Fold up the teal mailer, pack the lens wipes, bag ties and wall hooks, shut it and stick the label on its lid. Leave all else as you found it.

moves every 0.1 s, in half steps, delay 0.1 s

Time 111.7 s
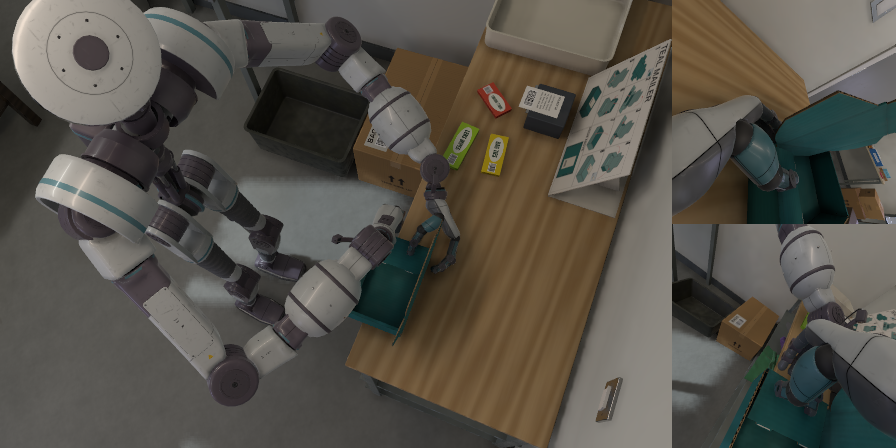C569 R488918397506600497539500592021t522538652i530580654m506580654e395867297 L511923380441519421421465550061t519484653i530402655m506402655e455868520

Rt499497501 Lt496494499
hold
Rt500497501
Rt500497501
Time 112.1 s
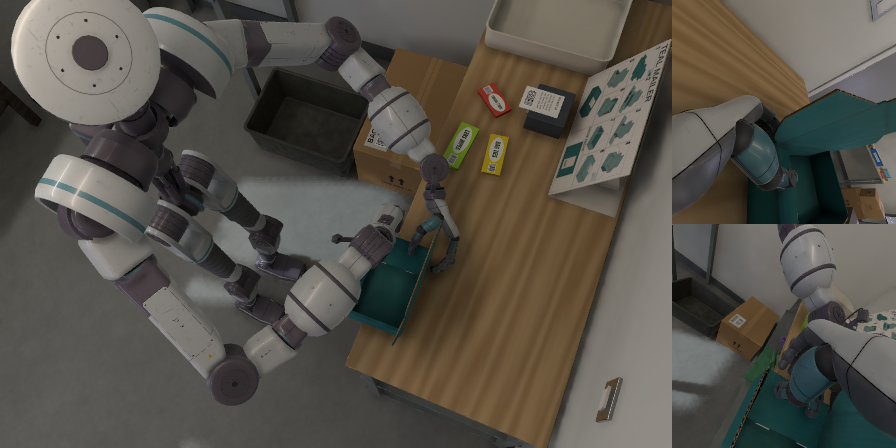C569 R488918397506600497539500592023t521537653i530580654m506581654e395867297 L511923380441519421421465550060t520482653i530402655m506402655e455868520

R500512497 Lt496496500
R499526498 L501506504
R497538500t500498501 L502502506t497496500
R496546498 L502500506t497496499
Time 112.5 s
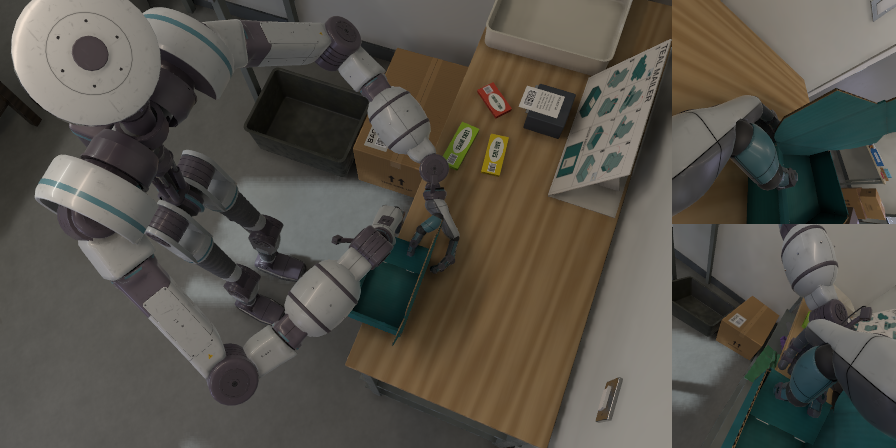C569 R488921397506600497539500592026t520534653i530580654m506581654e394868297 L511923380441520421421465550058t520481653i530402655m506402655e455867521

R497550500t501500501 L502498506499500498500
R498544501 L502496506t498498499
R497538500t501503499i500499500e492506503 L499494506t499500500
R497524500t501504499 Lt500502500
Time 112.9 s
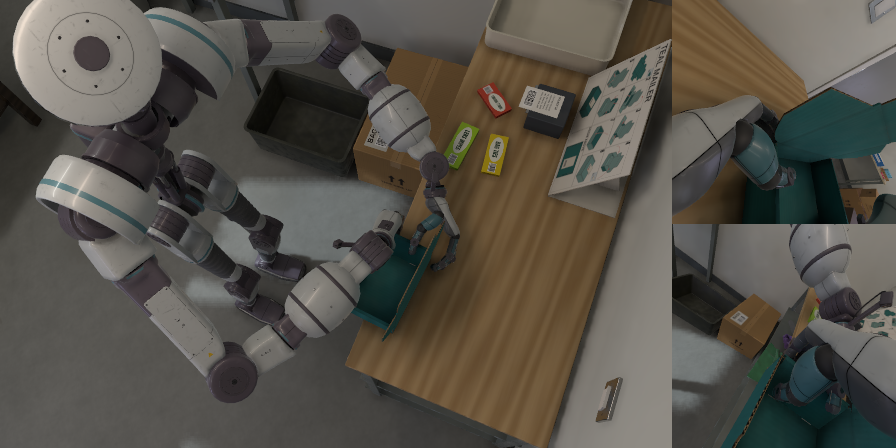C569 R487930397506600497539500592028t521533654i530581654m506581654e393871299 L511922381441520421421465550056t518478653i530402655m506402655e455867522

Rt501504499 Lt502503501
R497504500t501504499i500498500 Lt503503501
R497504500500498500500
Rt501504499i500497500
